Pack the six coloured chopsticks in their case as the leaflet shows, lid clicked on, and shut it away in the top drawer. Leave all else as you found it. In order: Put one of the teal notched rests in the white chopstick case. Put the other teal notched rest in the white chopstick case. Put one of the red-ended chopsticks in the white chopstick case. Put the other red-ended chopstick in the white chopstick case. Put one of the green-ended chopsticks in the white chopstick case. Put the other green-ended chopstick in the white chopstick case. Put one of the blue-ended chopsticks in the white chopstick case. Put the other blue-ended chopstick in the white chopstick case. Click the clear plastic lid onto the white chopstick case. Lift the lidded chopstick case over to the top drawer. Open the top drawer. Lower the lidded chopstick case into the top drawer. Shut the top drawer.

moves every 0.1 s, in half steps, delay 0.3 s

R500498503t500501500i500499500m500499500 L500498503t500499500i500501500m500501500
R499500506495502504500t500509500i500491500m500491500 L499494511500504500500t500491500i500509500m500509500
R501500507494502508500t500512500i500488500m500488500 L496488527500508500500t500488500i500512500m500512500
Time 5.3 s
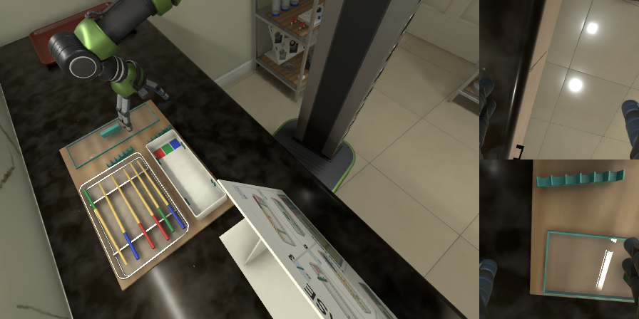C559 R420629367500600500435500424126t500425646i512574647m488574647e473543404 L615629239500600500565500576126t500575645i512426647m488426647e603539305

R502500509t500511499i500489499m500489499 L495486532500510500500t500489500i500511500m500511500
Rt500510499i500490499m500490499 Lt500489500i500511500m500511500
Rt500511500i500489500m500489500 Lt500489500i500511500m500511500
Rt500512500i500488500m500488500 Lt500489500i500511500m500511500
Rt500512500i500488500m500488500 Lt500489500i500511500m500511500
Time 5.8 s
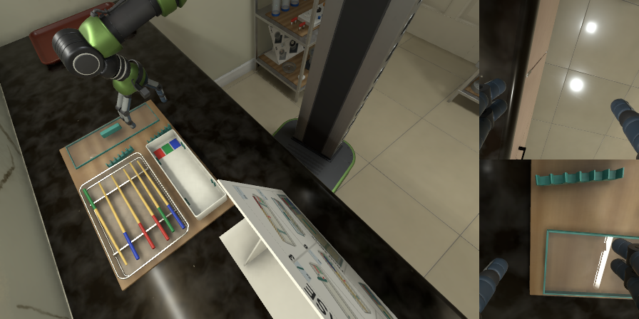C559 R420629368497600498435496424105t500438646i512560647m488560647e476546407 L614628242500600500568500573106t500562646i512439647m488439647e603543311

Rt500512500i500488500m500488500 Lt500489500i500511500m500511500
Rt500512500i500488500m500488500 Lt500489500i500511500m500511500
Rt500512500i500488500m500488500 Lt500489500i500511500m500511500
Rt500512500i500488500m500488500 L501496507t500489500i500512500m500512500
Rt500512500i500488500m500488500 L501494507i500507500m500507500
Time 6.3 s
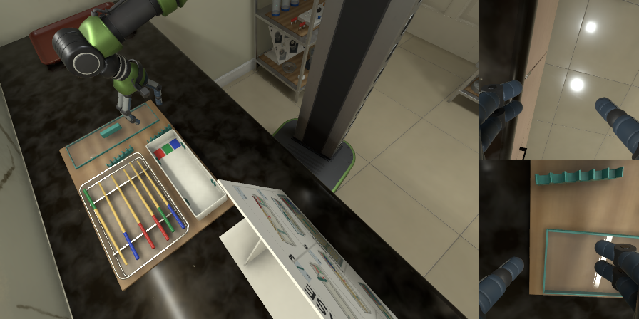C559 R420629368497600498435496424069t500456645i512543647m488543647e476546407 L614627243500600500568500573072t500545646i512456647m488456647e602544312

Rt500512500i500488500m500488500 Lt500492498i500506499m500506499
Rt500512500i500488500m500488500 Lt500497500i500503500m500503500
Rt500504500i500498500m500498500 Lt500493499i500506499m500506499
Rt500511496i500491497m500491497 Lt500482495i500514497m500514497
Rt500505500i500495500m500495500 Lt500496499i500503499m500503499
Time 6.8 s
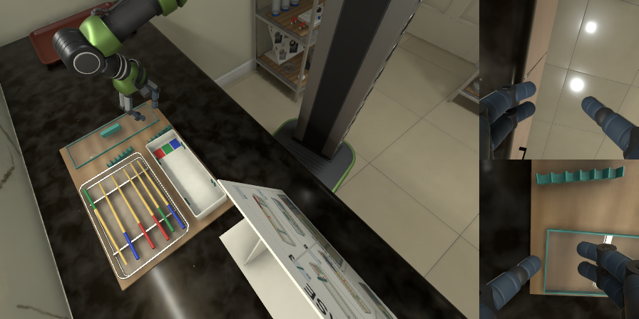C559 R420629368497600497435496424033t500475646i512525647m488525647e476546407 L614627243500600500568500573045t500531645i512469646m488469646e602545313

Rt500510497i500492498m500492498 Lt500505501i500498501m500498501
Rt500497502i500502501m500502501 Li500494502m500494502
Rt500502500i500498500m500498500
R501498504495502504500t500511496i500491498m500491498 L500502513498502501500t500502501
R502496509489506512500t500503499i500498500m500498500 L497508525498508501500
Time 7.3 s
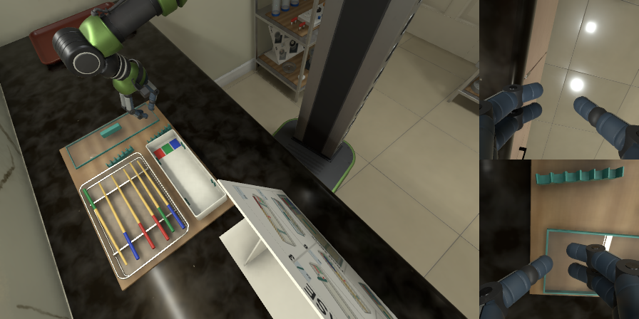C559 R420629368497600497435496424012t500486644i512515645m488515645e476546407 L614627243500600500568500573034t500526644i512474646m488474646e602545313

R505490519479516522500t500495502i500502501m500502501 L492518553499516498500
R508482529471530531500 L486528581499526498500
R510472541467548532500 L481536606500534500500
R511464548467564527500 L479542620500538500500
R509460552471576516500 L479546626500540500500
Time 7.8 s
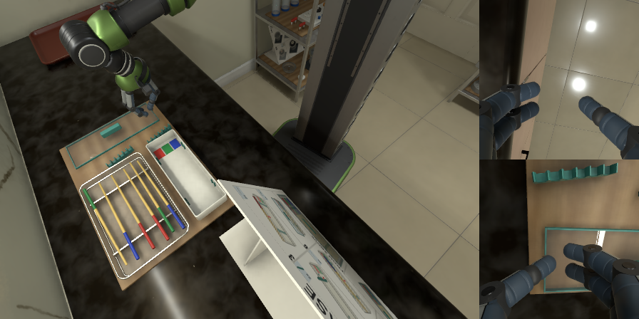C559 R420628369488599491431485429010t500486644i512514646m488514646e480550411 L613629248500600500572500569040t500529646i512472647m488472647e602548318

R509462555475582505500 L477548627500542500500
R506466555479584496500 L476548626500542500500
R507470556483586488500 L478548624500542500500
R506476557485586481500 L478548624500542500500
R508482561488586476500 L479548626500542500500
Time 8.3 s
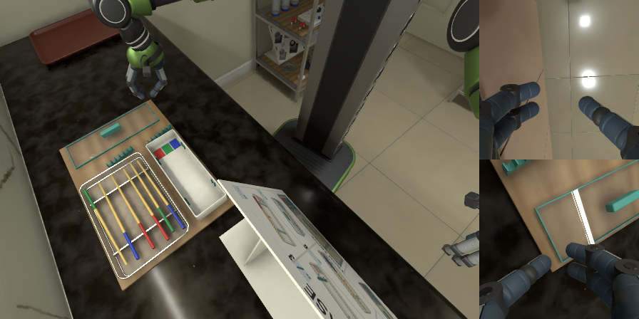C559 R422620379467593483410463475015t500483645i512515646m488515646e498560427 L609638273500600500589500546040t500529646i512472647m488472647e601560345

R507488562491584474500 L479546626500542500500
R506490565496584470500 L479546626498540501500
R506490567499584467500 L479548626498542501500
R506488570502584467500 L479548626498542501500
R507488572502584470500 L479548626500542500500
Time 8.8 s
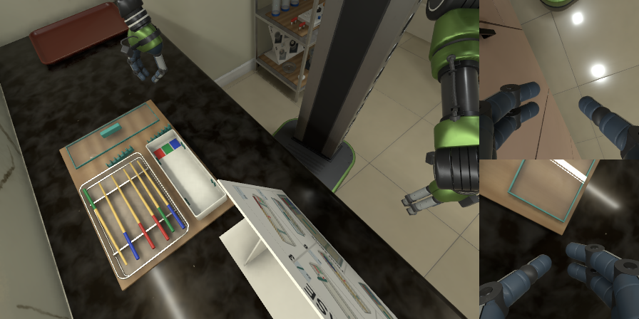C559 R423616392473596494410477537015t500483645i512515646m488516646e502561433 L604649300500600500599500516040t500529646i512472647m488472647e603563373

R507488572502584477500 L479548626500540500500
R510490569501584486500 L479548623500540500500
R509490565501582492500 L481546619501540502500
R510492554500572497500 L486538599501534502500
R507492541502554499500 L491530577501526502500
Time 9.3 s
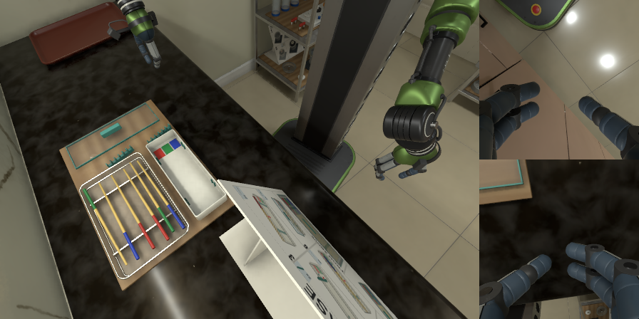C559 R424614407494600504446493584015t500483645i512515646m488516646e502561436 L599659326501600499599499486040t500529646i512472647m488472647e614559393

R506496523501534502500 L495518548
R502496512 L496510524501508502500
hold
hold
hold
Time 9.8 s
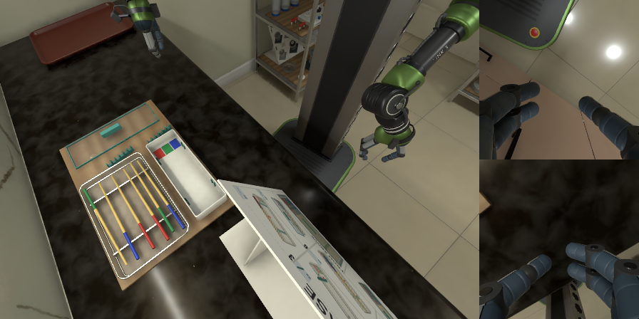C559 R426613416499600506486494599015t500483645i512516646m488516646e509562439 L596666344501600499594499466040t500529646i512472647m488472647e631556391

R501500502500500500500
hold
hold
L502500499
L502502496
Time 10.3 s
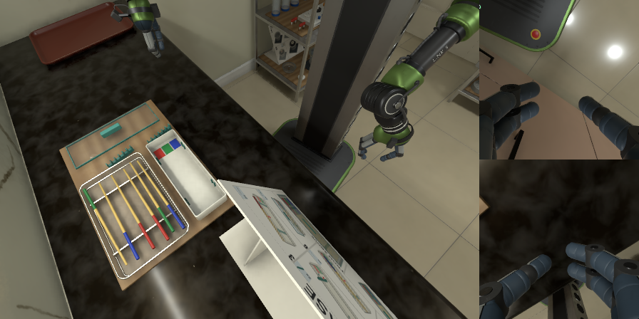C559 R426613417499600506487494599015t500483645i512516646m488516646e510562439 L596666344501600500594499465040t500529646i512472647m488472647e632555390

hold
hold
hold
hold
B499498506
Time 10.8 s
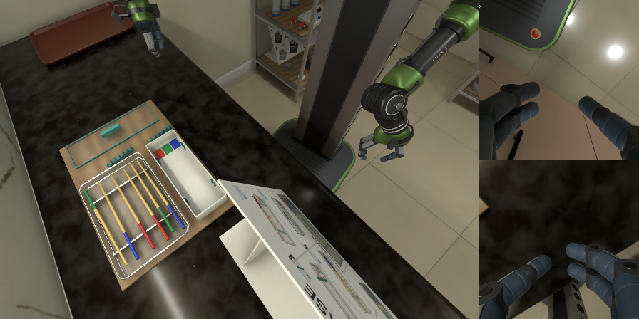C559 R426613417499600506487494599015t500483645i512516646m488516646e510562439 L596666344500600500594499465040t500529646i512472647m488472647e631556391

B498493518
B497488531
B496483543
L498498504 B495479554
B495476563
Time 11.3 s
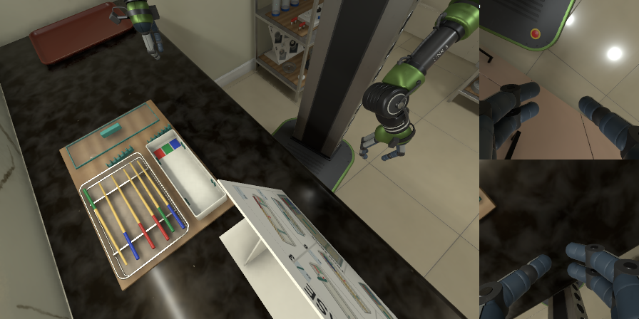C559 R425613413498600506483493598015t500483645i512516646m488516646e509562439 L598667346500600500595500468040t500529646i512472647m488472647e631556393

B495473570
B494471575
B494470578
B494470578
B494471577
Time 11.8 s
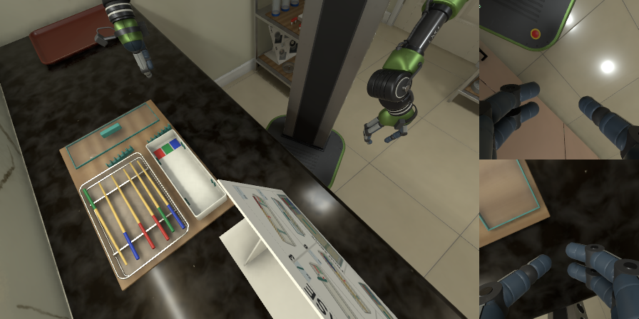C559 R422613390497600506462494592015t500483645i512516646m488516646e499562434 L605666363500600500599499490040t500529646i512472647m488472647e628556414

B494472573
R502498500 B495475567
B495478558
B496482548
B496486537
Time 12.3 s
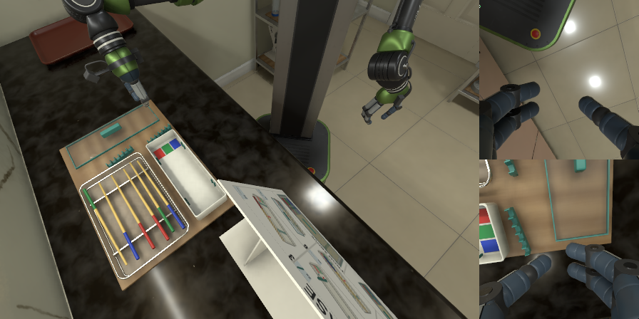C559 R425613361496600505438494578015t500483645i512516646m488516646e487562424 L608666385501600500598499518040t500529646i512472647m488472647e617556441

B498491525
B499495512
hold
hold
hold
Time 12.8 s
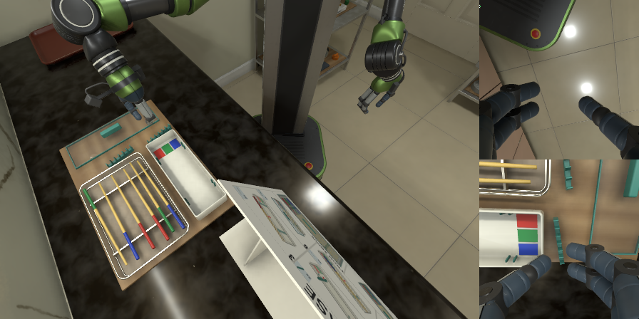C559 R430613347495600504428494569015t500483645i512515646m488516646e482562417 L608666397501600500595499531040t500529646i512472647m488472647e607556455

hold
hold
E495500
E475500
E443499
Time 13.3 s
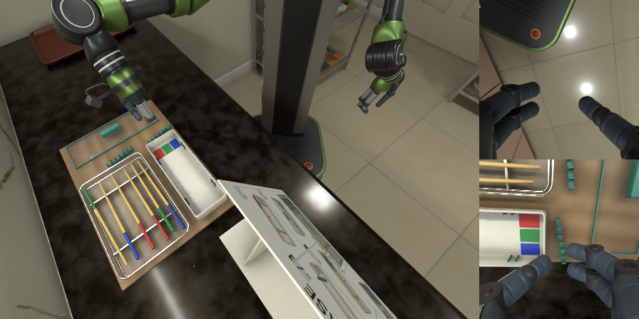C559 R430613347495600504428493569015t500483645i512516646m488516646e481562417 L608666397501600500595499531040t500529646i512472647m488472647e606556456

E409499
E383498
E372498
E378498
E400499
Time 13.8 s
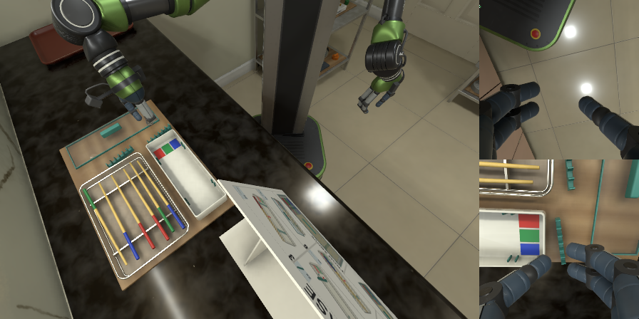C559 R430613347495600504428494569015t500483645i512516646m488516646e481562417 L608666397501600500595499531040t500529646i512472647m488472647e606556456

E434499
hold
hold
hold
hold
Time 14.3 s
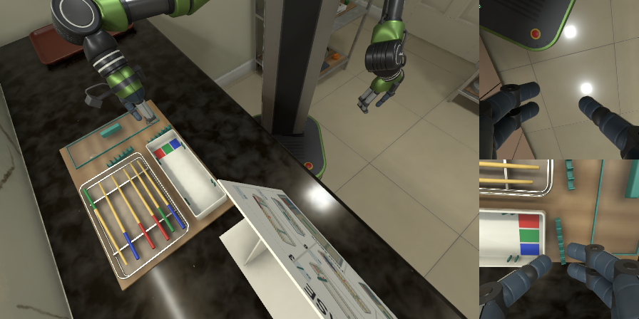C559 R430613347495600504428494569015t500483645i512516646m488516646e481562417 L608666397501600500595499531040t500529646i512472647m488472647e606556456

hold
hold
R500508503
R500520506500498500500
R499542510500496500500
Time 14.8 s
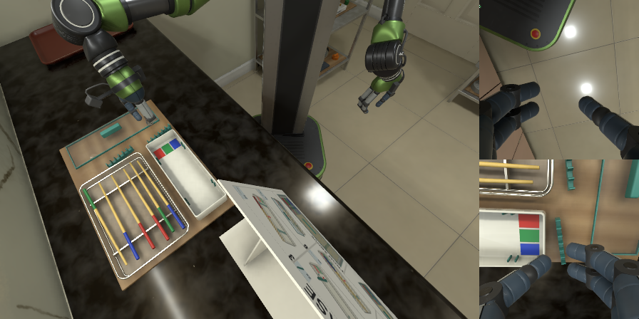C559 R430613347495600504428494569015t500483645i512516646m488516646e481562417 L608666397501600500595499531040t500529646i512472647m488472647e606556456

R499558513500494500500
R499566513
R499564510501496501500
R500556506
R500546503
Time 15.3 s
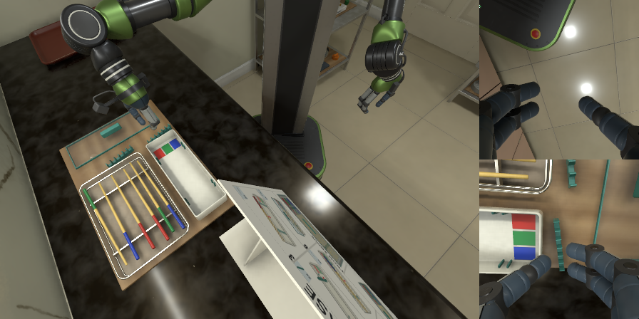C559 R430620348495600504426494567015t500483645i512516646m488516646e482563417 L608666397501600500595499531040t500529646i512472647m488472647e606556456

R501538501
R501530501
R503524500t500495501
R504520498t500499502i500497500m500497500
Ri500496500m500496500
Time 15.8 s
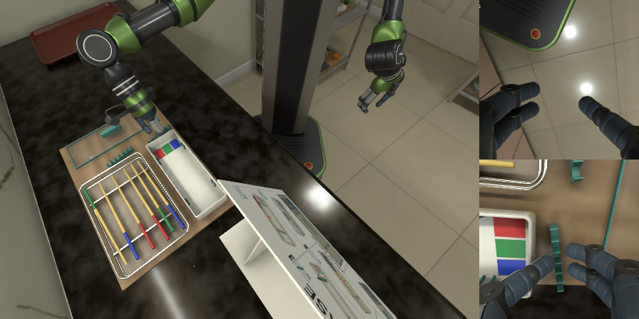C559 R429631349495600505425493566010t500488644i512516646m488516646e481562417 L608666397501600500595499531040t500529646i512472647m488472647e606556456

Rt500499503i500496500m500496500
R501518501t500498503i500496500m500496500
Rt500493503i500499500m500496500
Rt500495502i500498499m500498499
Rt500499500i500495498m500495498
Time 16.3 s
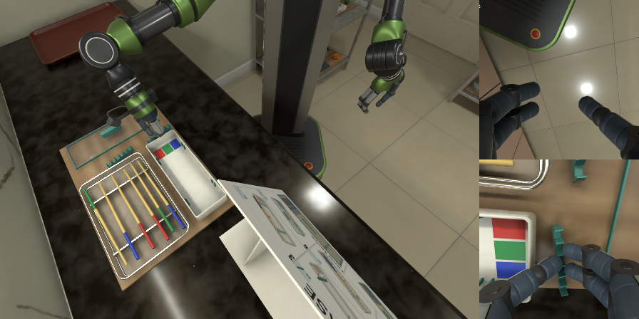C559 R429632349495600504425494566000t500495642i512512646m488512646e481562417 L608667397501600500595500531040t500529646i512472647m488472647e606556455

Rt500503499i500492497m500493497
Rt500503499
Rm500493497
hold
hold
